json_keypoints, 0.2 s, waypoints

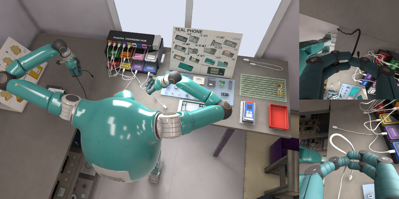R 331 -42 136, 3 72 -69, 100 -6 -1, 0, tips 0 -7 130, 12 4 131, -12 4 131. L 299 348 254, 0 -8 -100, 97 24 -1, 0, tips 0 8 130, 12 -4 131, -12 -4 131. Base. Camera -354 -322 1348, 44 18 -88, 21 -97 -9
{"right": {"points": [326.7, -128.7, 218.7, 320.8, -41.5, 135.8, 340.8, -42.7, 135.6], "thumb": [0.0, -6.7, 130.3], "index": [11.5, 4.1, 131.2], "middle": [-11.5, 4.2, 130.9]}, "left": {"points": [298.7, 357.5, 373.9, 308.9, 350.8, 254.1, 289.4, 346.1, 254.4], "thumb": [0.0, 7.6, 129.8], "index": [11.5, -3.6, 131.2], "middle": [-11.5, -3.9, 130.8]}, "base": [0.0, 0.0, 0.000]}

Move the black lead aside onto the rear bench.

{"right": {"points": [329.6, -79.2, 206.3, 325.6, -14.7, 104.7, 345.5, -16.8, 104.5], "thumb": [0.0, -1.1, 126.1], "index": [11.5, -0.9, 128.4], "middle": [-11.5, -0.6, 127.8]}, "left": {"points": [314.7, 386.7, 399.5, 325.4, 378.9, 279.8, 305.8, 375.0, 280.0], "thumb": [0.0, 2.2, 126.4], "index": [11.5, 1.0, 128.6], "middle": [-11.5, -0.2, 128.5]}, "base": [-0.1, 0.0, 0.000]}
